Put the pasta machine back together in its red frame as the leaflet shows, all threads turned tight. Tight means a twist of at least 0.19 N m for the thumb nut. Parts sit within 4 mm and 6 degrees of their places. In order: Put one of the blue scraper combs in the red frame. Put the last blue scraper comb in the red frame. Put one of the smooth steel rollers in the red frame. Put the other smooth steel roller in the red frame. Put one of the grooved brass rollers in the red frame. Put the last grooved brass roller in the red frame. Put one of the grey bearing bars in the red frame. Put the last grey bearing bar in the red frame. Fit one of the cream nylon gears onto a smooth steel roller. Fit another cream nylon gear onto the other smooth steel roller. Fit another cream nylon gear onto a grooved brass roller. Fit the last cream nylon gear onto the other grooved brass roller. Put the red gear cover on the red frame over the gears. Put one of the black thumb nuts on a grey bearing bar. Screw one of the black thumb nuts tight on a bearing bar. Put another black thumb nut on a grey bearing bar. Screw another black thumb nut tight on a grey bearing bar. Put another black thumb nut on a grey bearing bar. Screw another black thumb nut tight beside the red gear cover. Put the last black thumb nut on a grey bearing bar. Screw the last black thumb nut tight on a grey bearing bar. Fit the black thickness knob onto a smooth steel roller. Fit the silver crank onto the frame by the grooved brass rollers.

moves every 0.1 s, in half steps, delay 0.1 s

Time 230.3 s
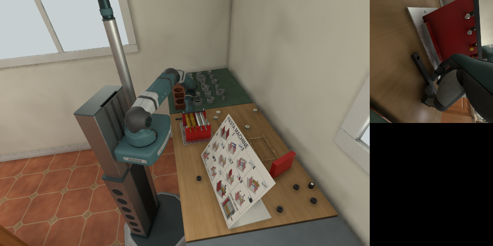C539 R484718536455589491512497401004t517533606i518561607m506543574e472619502

Ri500496501
Rt501500500i500499500
Rt501504497i501495497m500500497
Rt502508495i502491495
Rt502509496m500500497
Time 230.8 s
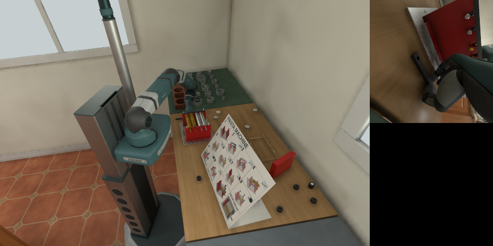C539 R484718536455589491512497401002t517534605i518559607m506543573e472620502

Rt502510496i502490496m500500497
R501504499t501510496m500500497
R501502499m500500497
R501494499i501489495m500500497
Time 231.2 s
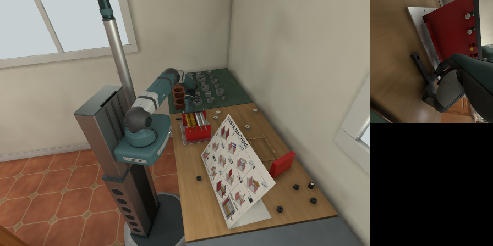C539 R484718536455589491512497401001t518534605i519558607m506543569e472619502

R500480500
R501464501t501509496i501491495m500500497
R500452500t500505497i501495497m500500497
R500452500t500504498i501496498m500500497
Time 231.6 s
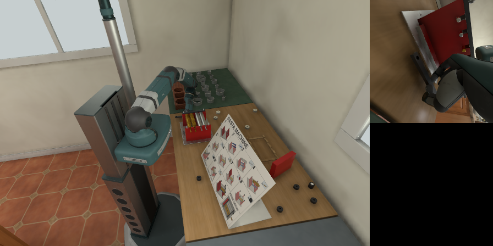C539 R484713536455589491512497401002t518534606i518558608m506543566e472616501

R499456501m500501498
R499474501
R500490500m500501499
hold
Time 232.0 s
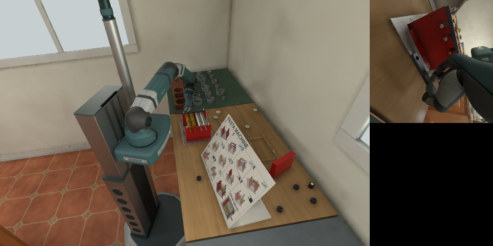C539 R484705536455589491513497401002t518534606i519558608m506544563e471610500

hold
R500486500
R500472500
R499464499
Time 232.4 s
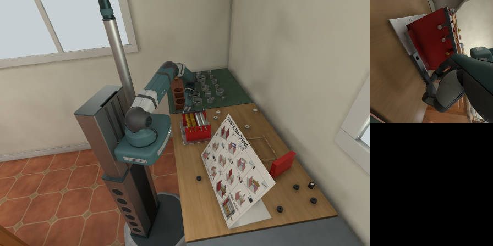C539 R484703537455589491513497401002t518534606i519558608m506545563e471608500

R499466499
R500478500
R500492500
hold
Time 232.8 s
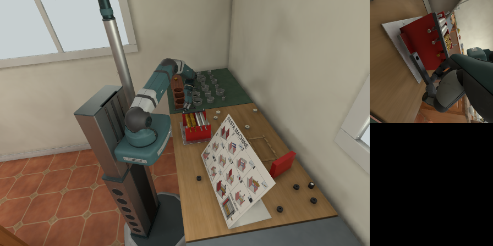C539 R484698536455589491513497401002t518534606i519558608m506545563e471605499

hold
B496500499
B483500499
R496498501 B467500500
R491498502 B455500500
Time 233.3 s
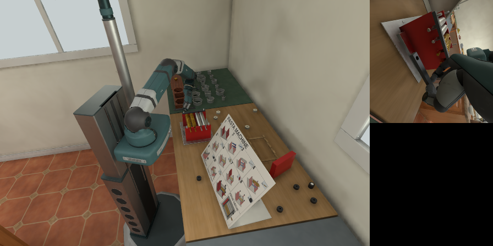C539 R483698537454589491512497401002t518534606i519558608m506545563e468605499

B451500500
B456500499
B468500499
B485500500
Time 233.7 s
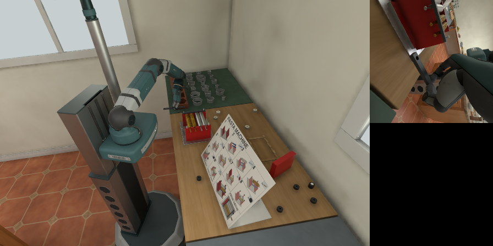C539 R463698542455589491513496401002t518534606i519558608m506545563e450605504

B502500503
B517500510
B529501518
B540501525
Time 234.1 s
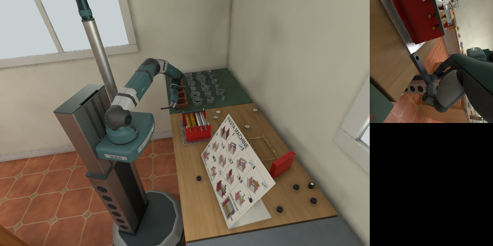C539 R461698543455589491513496401002t518534606i519558608m506545563e448605505

R500500500 B551501530
B559502534
B564502539
R498500501 B566502539
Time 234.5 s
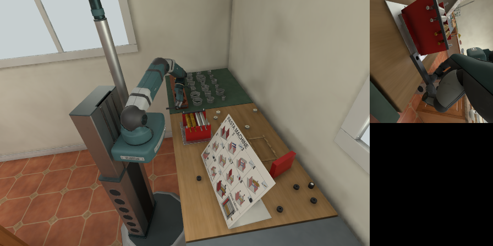C539 R471698543456589487522496402002t518534606i519558608m506545563e461605505

B567502539
B564502538
B559502536
B551502531
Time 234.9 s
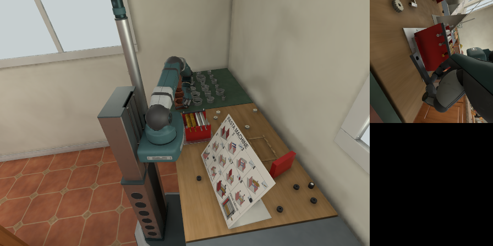C539 R486698545458589482533496406002t518534606i519558608m506545563e480605506

R497498499 B542501524
B531501516
R501498497 B518501510
R499500498
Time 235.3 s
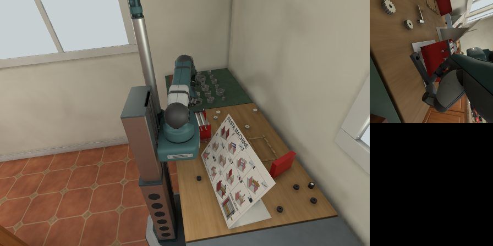C539 R495698548459589479540497409002t518534606i519558608m506545563e493605508

hold
hold
hold
R506488484 B500500500
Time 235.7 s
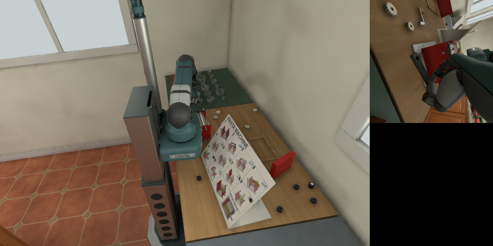C539 R495698548459589479540496409002t518534606i519558608m506545563e493605508

R506472466500502500500
R510456446500504500500i501495497
R513448434500506500500
R516442423500506500500t501506497i501494496
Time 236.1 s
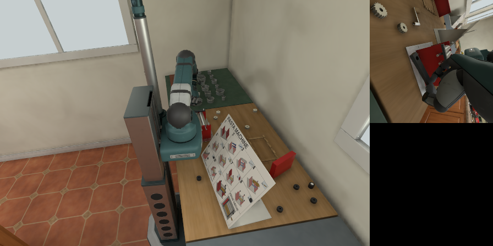C539 R497693542459589479539497408002t518534606i519558608m506545563e494596504

R517442414500508500500t501507497i501493496
R516454404500508500500t501508496i501492495
R515470397500510500500t501509496i502491495
R515486393498512501500t501510495i502490494
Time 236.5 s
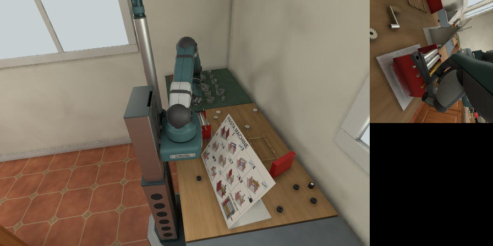C539 R501682524458589483534498406002t518534606i518558607m506545563e497577492

R512496392498512501500
R510500391500514500500t501512495i502489494
R508502392500514500500
R502506406500512500500
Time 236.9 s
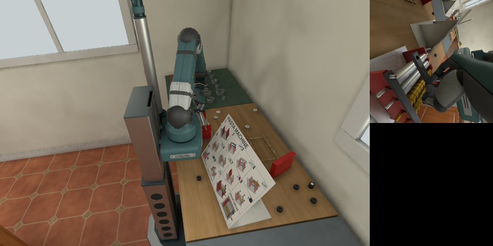C539 R504681502456589487525499403002t518534606i518558607m506545563e500565480

R497504448498506501500
R497502484
Rt500509495i501490494
Rt500506497i501493497
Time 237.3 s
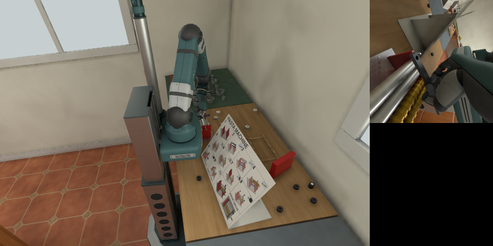C539 R504681489454588490519499402002t518535607i519558608m506545563e502561474

Rt500505497i501494497
hold
hold
Re503496507
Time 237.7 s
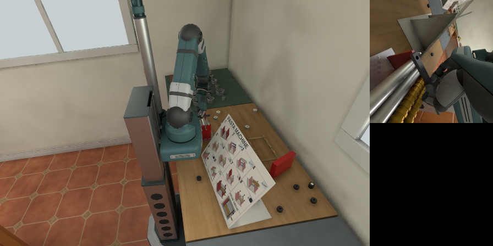C539 R504681489455588490519498402002t518534607i518558608m506545563e502561474

R500502500e504492513
Re507488519
Re508486521
Re509484523
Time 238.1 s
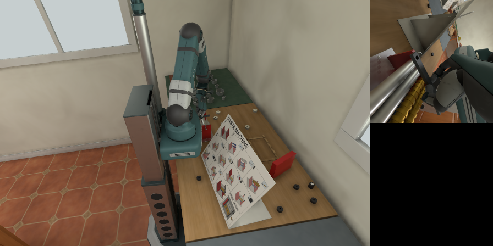C539 R504682489454588489519498402002t518534607i518558608m506545563e502560476

Re509484524
Re509484524
Re509484524
Re509484524
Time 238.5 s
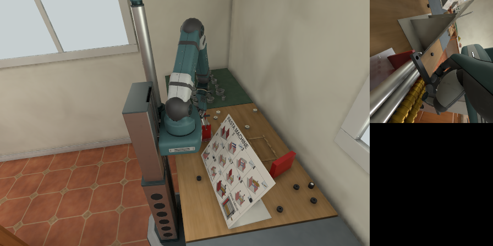C539 R504682489454588489519498402002t518534607i518558608m506545563e504557482

Re509484524
R500498500e509486523
Re507488519
Re505490515
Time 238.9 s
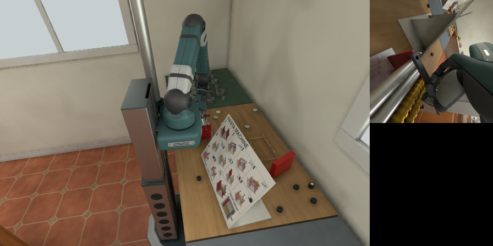C539 R504682489454588489519498402002t518534607i518558608m506545563e506554487

Re503492512
hold
hold
hold
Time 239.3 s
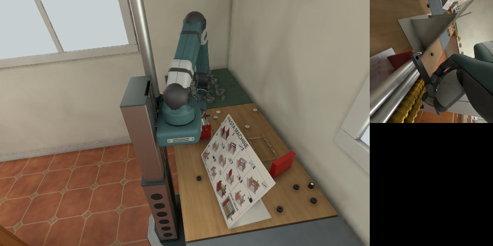C539 R504682489454588489519498402002t518534607i518558608m506545563e507553490

hold
hold
R499500479504502500500
R497504457509504500500
R497504444513506498500
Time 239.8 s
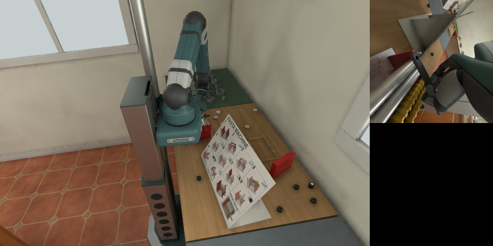C539 R504682488455589491519499402002t518534607i518558608m506545563e507552489

R496504446513506498500t499506497i501493497
R496502464t500508496i502492496
Rt500509495i502491495
Rt500508496i502492495
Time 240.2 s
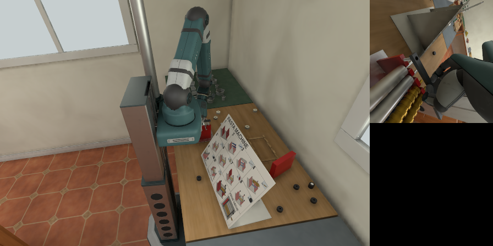C539 R504683478455589499516507401002t518534607i518558608m506545563e510547484

Rt500505498i501494497
R500500500
R502502499497502499500
R502502499496504500500
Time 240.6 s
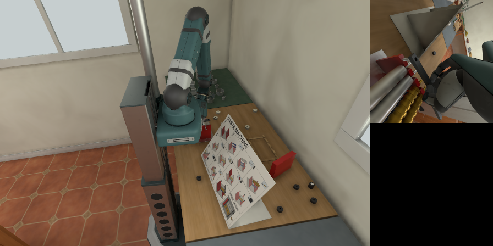C539 R504683478455589499516507401002t517534606i519558608m506545563e509547484

R502502499493504499500
R502502499493504499500
R500502500
hold
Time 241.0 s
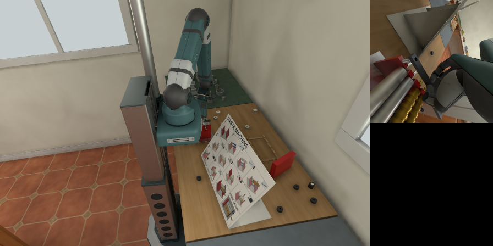C539 R504683478455589496513502401002t517534607i519558608m506545563e510549485

R500500500
hold
hold
R500506500
R500512500499502498500
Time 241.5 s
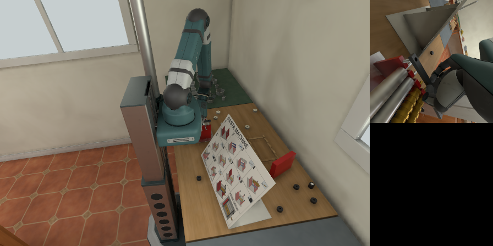C539 R504684478455589496513502401002t517534607i519558608m506545563e510550485

R500512500
R502508499
R501504497
R501504497
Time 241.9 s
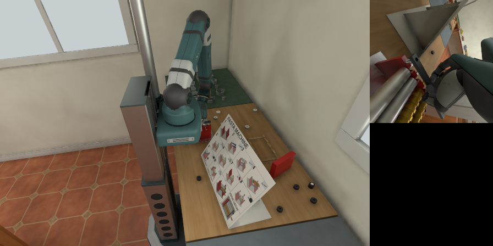C539 R504686478456590496512501401002t517534606i519558608m506545563e511551487

R500504500t501506497i500493496
R499502503t501505498i500494497
R499500503
R500500500i501495497
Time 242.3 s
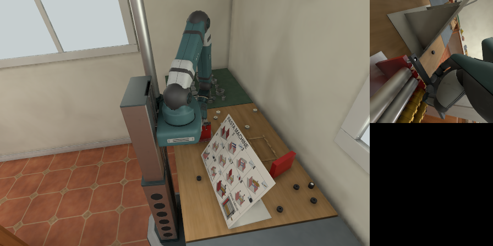C539 R504687478456590496512501401002t517534607i518557608m506545563e511552487

hold
R501500497
R501502497
hold
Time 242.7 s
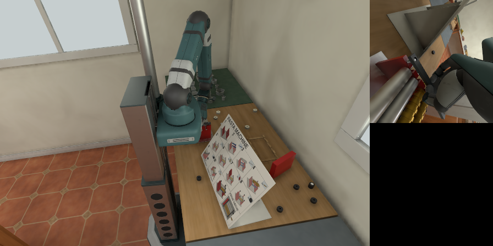C539 R504687478456590496512501401002t517534607i518557608m506545563e511552487

R500500500
hold
hold
R500508500502500499500
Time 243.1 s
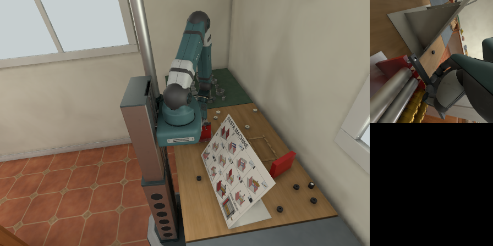C539 R504687478456590496512501401002t517534607i518557608m506545563e511552487

R500514500504500498500
R500518500505500497500
R499516498505500497500
hold
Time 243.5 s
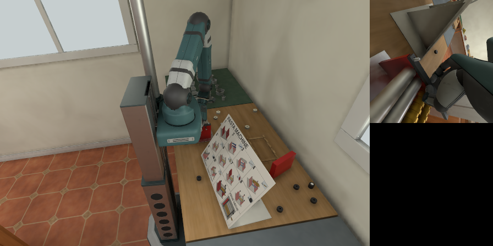C539 R504690478457590499512504401002t517534607i518557608m506545563e512553488

hold
hold
hold
R500502500t501504498i501496498
Rt500501499i500499499
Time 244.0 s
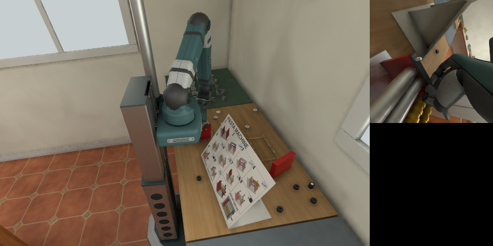C539 R504691478458591499512505401002t517534607i518557608m506545563e512554489

Rt500499500i500501500
Rt500496500i500503500
Rt500494500i500505500
Rt500493502i499508500m500499505
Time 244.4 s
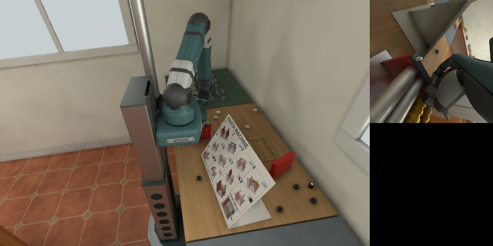C539 R504691478458591499512505401006t517531606i518560608m506545563e512554489

Rt500498500i499506500m500498507
Ri499503500m500498508
R500496500m500500506
R500478500m500501505
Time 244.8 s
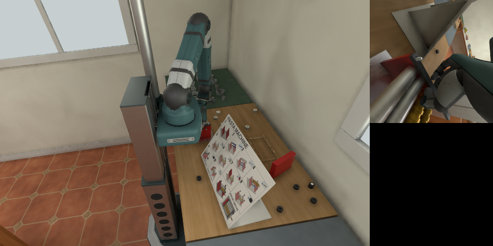C539 R504691478458591499512505401012t517528607i517566608m506542570e512554489

R500460500503498501500
R504446505506496504500
R510442511510492506500
R515458522517486507500
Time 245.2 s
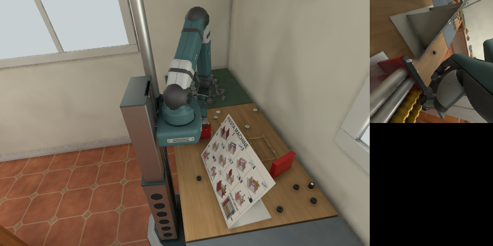C539 R505682479456590501514508401012t517528606i517566608m506544574e510548484

R518476529524480508500
R520484533527476509500
R521486534527476509500
R521486534526474508500
